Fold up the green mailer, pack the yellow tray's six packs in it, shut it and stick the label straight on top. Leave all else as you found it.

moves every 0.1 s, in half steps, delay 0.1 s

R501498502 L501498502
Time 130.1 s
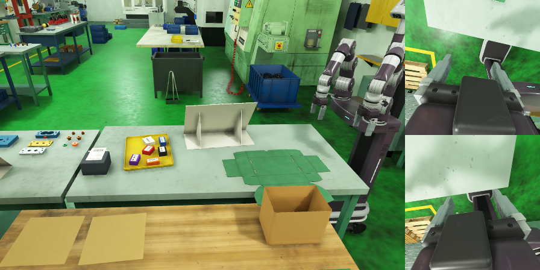C530 R688683633500600500492500600094e726581670 L710663547500600499492501600094e751572592

B499503500
B498510500
B496519500
B494529500
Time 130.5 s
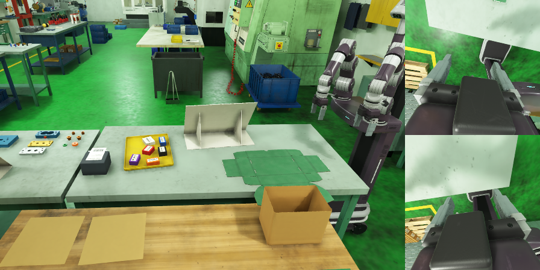C530 R688683631501600500492500600094e726581669 L710662545501600499492501600094e751572590

B492539499
L504500496 B491547499
B490554499
B488560500
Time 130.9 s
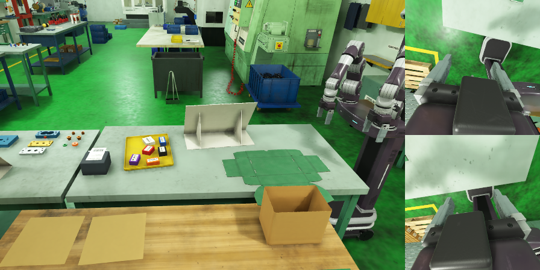C530 R693683614500600500492500600094e731581654 L715662528500600499492501600094e756572576

B487565500
B486568499
B486570499
B486570499
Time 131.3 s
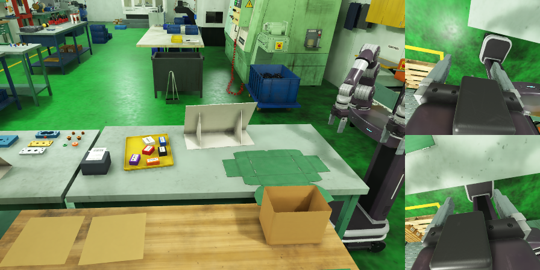C530 R701683588500600500492500600094e738581628 L723662501500600499492501600094e763572550

B487569499
B487566499
B487562500
B488556500
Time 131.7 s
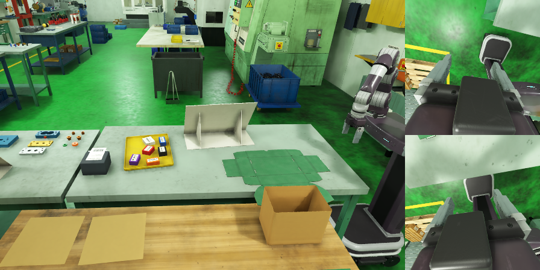C530 R708683559500600500493500600094e746581600 L730663473500600499493501600094e771572521

B490549500
B492541499
B494533499
B496523500
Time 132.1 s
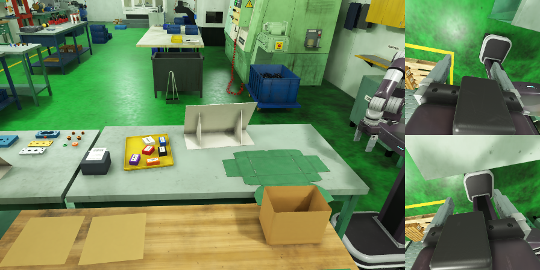C530 R714683540500600501493500600094e752581579 L736663454500600499493501600094e777572501

B497513500
B502504500
B514500500
B531499500
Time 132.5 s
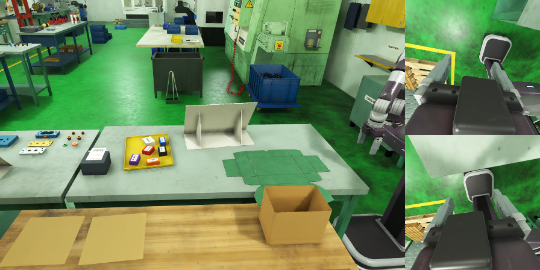C530 R715683536500600500493500600094e753581573 L737662450500600499493501600094e778572495

B545500499
B553500499
B554500500
R504498503 B548500500
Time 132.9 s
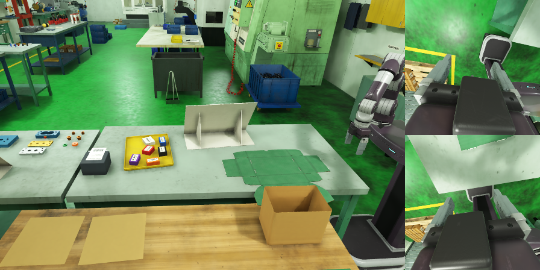C530 R695683534501600500493500600094e736581572 L716663448501600499493501600094e761572493

B535500500
B518500499
hold
hold
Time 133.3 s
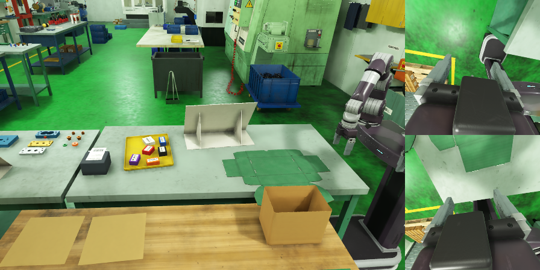C530 R682683534501600500493500600094e722580571 L704663448501600499493501600094e746572493

hold
hold
hold
hold
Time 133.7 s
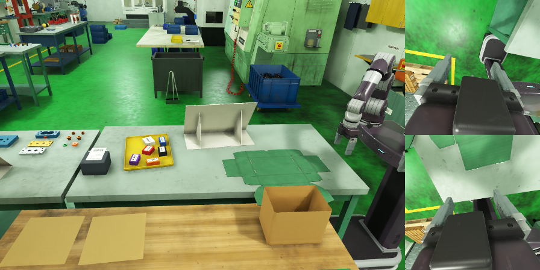C530 R683683534500600500493500600094e722581571 L705662447500600499493501600094e746572492

hold
hold
hold
hold
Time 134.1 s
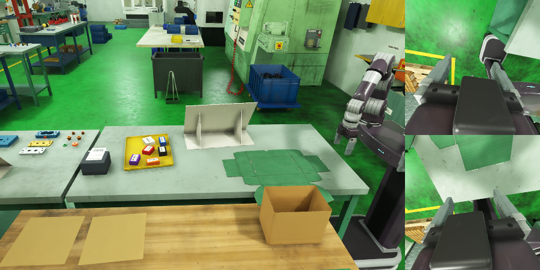C530 R683683534500600500493500600094e722581571 L705662448500600499493501600094e746572492

R482506518501500502493 L485508519501500502495
R462514532499500503482e490506503 L468518538501500502487e484496499
R442524549499500503500e467516514 L449528559502500504500e476498501
R428528561498498505488e457518517 L436534574504500504491e468506503
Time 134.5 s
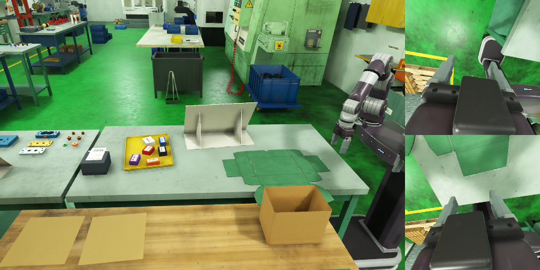C530 R678685538499600500493500600076e720582571 L700665452500600500493500600081e745572492

R419532567499498507500e452522520 L430540580504500504500e462512504
R419532567500500509488e450524521 L430540580505500506492e457512504
R419532567502500508500e448528521 L432540579505500506500e452514506
R419530567502498508488e447530524 L432538579505500506491e448518508
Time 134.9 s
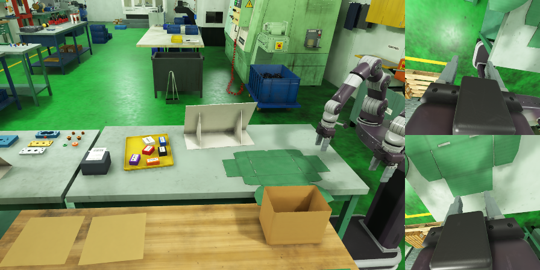C530 R661692551496600499492501600052e710586575 L685674468497600502493497600064e737574492

R419530567499498507500e447532524 L430538580505500506500e446522509
R419530567499500507489 L430540580506498508491e444524512
R419532567500500509500 L430540580504498509500e443526515
R419530567502500508488 L430540580504500509492e441530521
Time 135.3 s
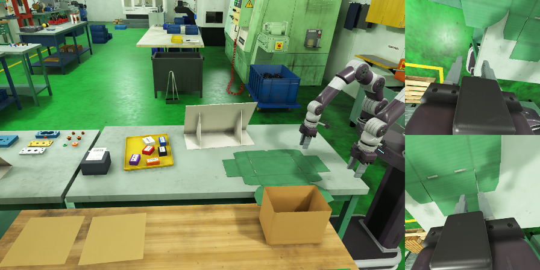C530 R644699564492600498492501600029e699593580 L670682483493600505492494600046e725578494

R419530567502498508500 L430540580505500506500e438534524
R419532567500498509490 L430540580505500506491
R419532565500500509500 L432540579505500506500
R424530563501500506495 L432538579506500508492
